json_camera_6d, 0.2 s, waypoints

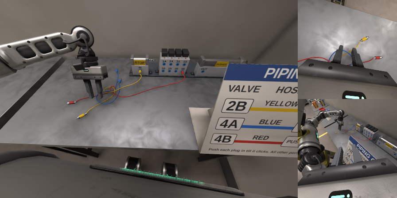R 362 -74 54, -78 -6 62, 47 -71 53, 28. L -223 -15 419, -1 91 42, -100 -2 2, 28. Base. Head 8 53. Camera 401, 0 -60 -80
{"right": {"position": [0.362, -0.074, 0.054], "rotation": [-0.412, -0.703, -0.579, 0.470, -0.709, 0.526], "gripper": 0.028}, "left": {"position": [-0.223, -0.015, 0.419], "rotation": [-0.026, 0.424, -0.905, -1.000, -0.020, 0.019], "gripper": 0.028}, "base": [0.000, 0.000, 0.000], "head": [0.142, 0.931]}

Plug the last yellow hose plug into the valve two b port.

{"right": {"position": [0.362, -0.073, 0.054], "rotation": [-0.406, -0.707, -0.579, 0.466, -0.705, 0.535], "gripper": 0.028}, "left": {"position": [-0.235, -0.010, 0.413], "rotation": [-0.169, 0.411, -0.896, -0.981, -0.156, 0.114], "gripper": 0.028}, "base": [0.000, 0.000, 0.000], "head": [0.141, 0.930]}
